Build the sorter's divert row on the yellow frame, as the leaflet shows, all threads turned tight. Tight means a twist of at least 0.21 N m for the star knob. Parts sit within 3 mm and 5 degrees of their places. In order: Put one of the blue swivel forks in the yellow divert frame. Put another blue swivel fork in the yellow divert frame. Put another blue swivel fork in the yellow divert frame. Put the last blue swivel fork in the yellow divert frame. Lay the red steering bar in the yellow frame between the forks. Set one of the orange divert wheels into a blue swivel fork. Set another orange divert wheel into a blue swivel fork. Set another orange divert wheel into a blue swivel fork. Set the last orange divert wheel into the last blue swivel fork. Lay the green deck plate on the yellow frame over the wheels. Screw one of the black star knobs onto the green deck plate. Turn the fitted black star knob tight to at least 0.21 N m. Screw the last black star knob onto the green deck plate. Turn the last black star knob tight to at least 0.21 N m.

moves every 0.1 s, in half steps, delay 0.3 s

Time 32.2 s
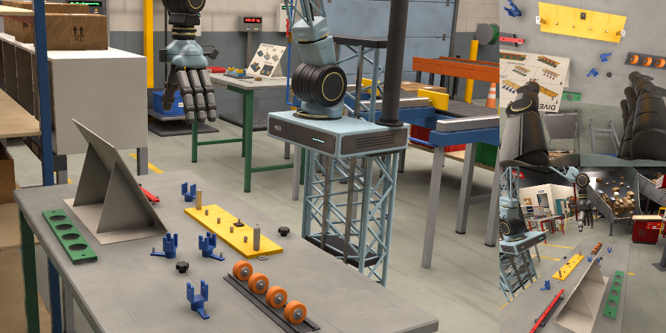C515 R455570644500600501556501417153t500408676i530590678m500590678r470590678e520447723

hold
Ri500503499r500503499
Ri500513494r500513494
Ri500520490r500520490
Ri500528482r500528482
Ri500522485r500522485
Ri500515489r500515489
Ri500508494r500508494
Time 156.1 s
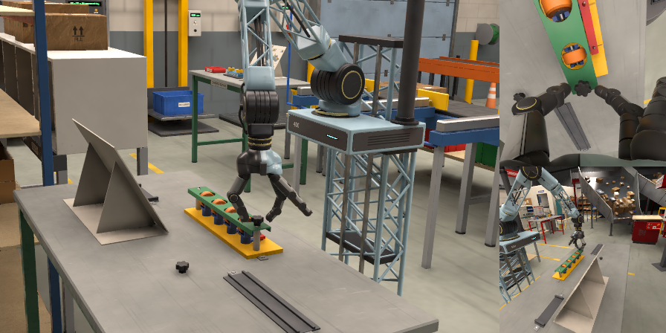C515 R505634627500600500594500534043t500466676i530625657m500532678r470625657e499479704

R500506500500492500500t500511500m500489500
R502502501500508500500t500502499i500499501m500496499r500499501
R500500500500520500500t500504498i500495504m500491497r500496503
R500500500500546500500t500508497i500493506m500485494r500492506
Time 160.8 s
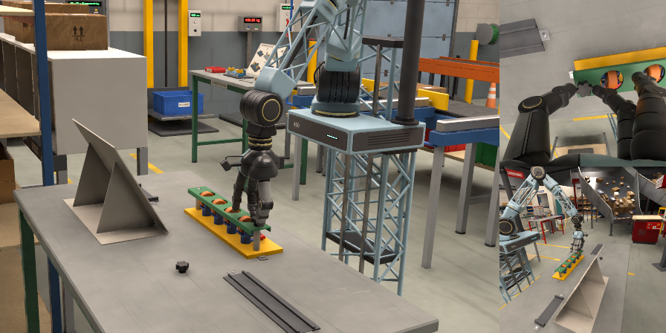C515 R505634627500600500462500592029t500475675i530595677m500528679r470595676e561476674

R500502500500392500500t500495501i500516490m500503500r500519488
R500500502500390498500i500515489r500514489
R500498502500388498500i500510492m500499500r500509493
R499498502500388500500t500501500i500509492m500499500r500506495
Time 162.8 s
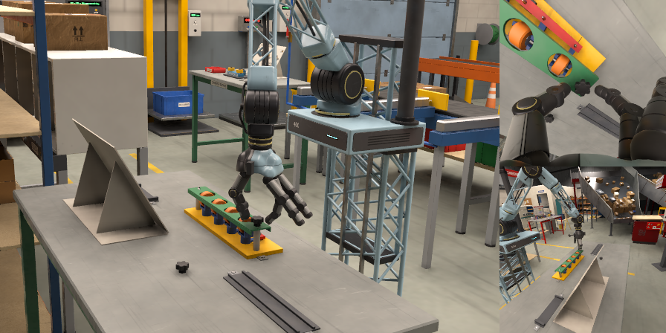C515 R505634627500600500598500479044t500466676i530625657m500532678r470624657e507476700

R500504502498422500500t500504500m500497500
R502506500498446500500t500508500m500493500
R500506500500472500500t500511500m500490500
R500506500t500511500m500489500
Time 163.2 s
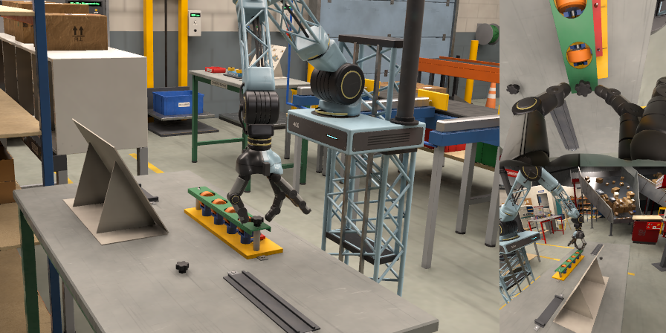C515 R505634627500600500589500545043t500466676i530625657m500532678r470624657e498480704

R500504500500506500500t500503499i500499501m500496499r500499501
R500502500500518500500t500505498i500497503m500492497r500495504
R500502500500542500500t500508496i500493506m500485494r500493506
R500500500500574500500t500510496i500491507m500484494r500493506
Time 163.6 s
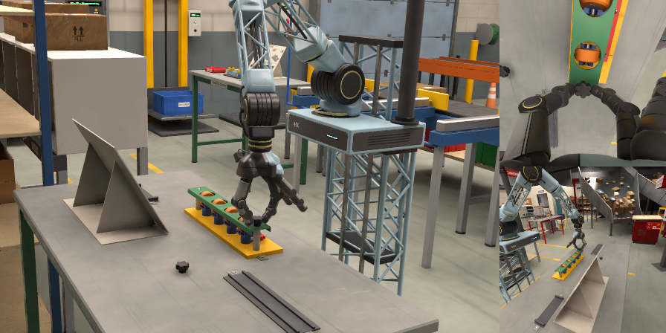C515 R505635627500600500584500555026t500475676i530625657m500524678r470624657e496481705

R500498500500596500500t500510497i500492507m500483495r500492506
R502498500500606500500i500492506m500484495r500492506
R500500498500608500500i500492505r500492506
R500500498500608500500i500492505r500492505
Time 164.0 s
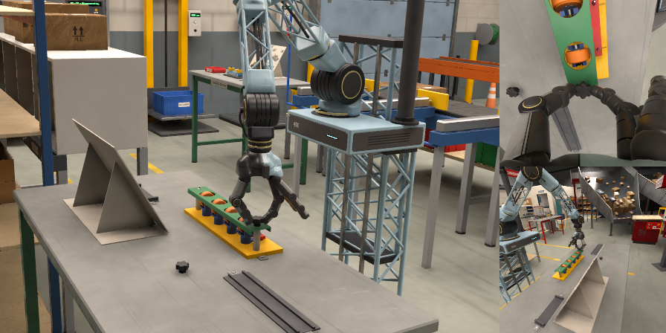C515 R505636627500600500599500511023t500476675i530616664m500522677r470617664e502478701

R500500498500608500500i500492505r500492505
R500500498500610500500i500492505r500494504
R500498498502610500500i500492505r500493504
R500500498502612500500
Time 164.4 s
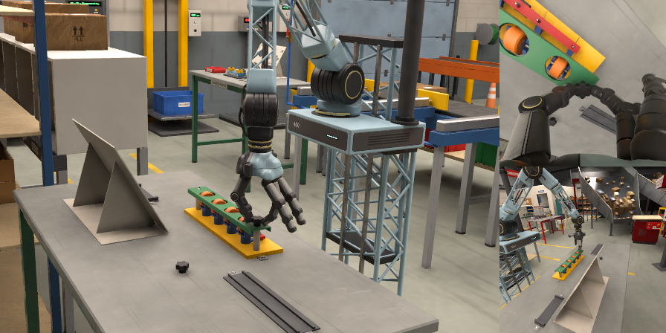C515 R505636627500600500579500438023t500476675i530607670m500522677r470607671e512475696

R500500498500612500500t500511496r500498501
R500498498500612500500i500499500m500486495r500498501
R500500498500612500500
R500500498500614500500
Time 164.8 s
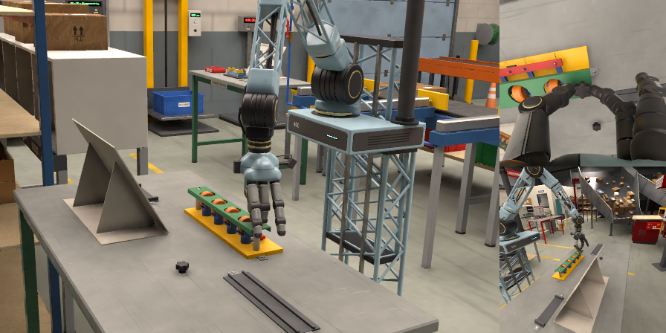C515 R505636627501600500510500400023t500475676i530600675m500521677r470600674e522473691

R501498498500616500500i500498501r500498501
R501500496502616500500
R499500496502616500500i500497501e560504469
R501498496500614502500
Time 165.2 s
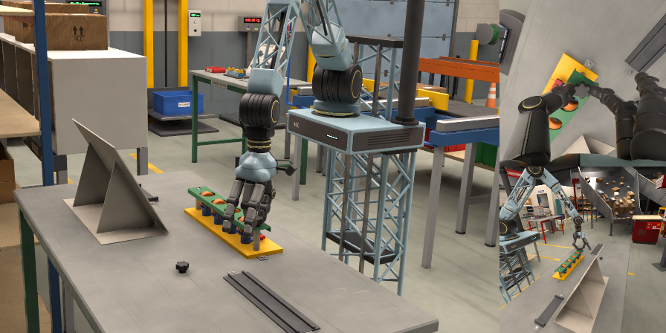C515 R505636627501600500434501425023t500475676i530599675m500521677r470599675e532472687

R501498496500612502500
R501500496500612500500i500498500r500499500
R501500496500612500500
R501498496500612500500
